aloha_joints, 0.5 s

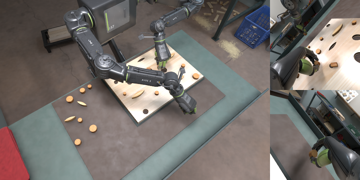R joints 88 10 -95 53 73 -49 31, 685 -18 89, 3 1 -100, 94 34 3, 23, tips 15 29 124, 23 67 125, 6 67 125, -10 43 56, -22 41 51. L joints 83 42 -92 135 43 -79 78, 392 74 89, 3 -1 -100, -94 34 -3, 9, tips 16 -36 124, 24 -62 125, 6 -57 124, -11 -43 56, -22 -41 51. Torso joints 385. Base. Camera 822 -470 937, -39 33 -86, 64 77 0
[1.441, 0.735, -1.608, 2.362, 0.751, -1.378, 1.353, 0.09, 0.016, -0.036, 0.124, 0.024, -0.062, 0.125, 0.006, -0.057, 0.124, -0.011, -0.043, 0.056, -0.022, -0.041, 0.051, 1.537, 0.180, -1.663, 0.932, 1.269, -0.860, 0.547, 0.24, 0.015, 0.029, 0.124, 0.023, 0.067, 0.125, 0.006, 0.067, 0.125, -0.010, 0.043, 0.056, -0.022, 0.041, 0.051, 0.385, 0.000, 0.000, 0.000]

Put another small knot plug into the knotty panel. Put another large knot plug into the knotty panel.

[1.440, 0.741, -1.608, 2.358, 0.751, -1.371, 1.349, 0.00, 0.017, -0.043, 0.122, 0.022, -0.056, 0.123, 0.006, -0.056, 0.124, -0.010, -0.043, 0.056, -0.021, -0.041, 0.051, 1.535, 0.173, -1.662, 0.920, 1.271, -0.860, 0.541, 0.08, 0.016, 0.042, 0.120, 0.023, 0.060, 0.123, 0.006, 0.060, 0.123, -0.010, 0.043, 0.056, -0.022, 0.041, 0.051, 0.385, -0.077, -0.127, 0.073]
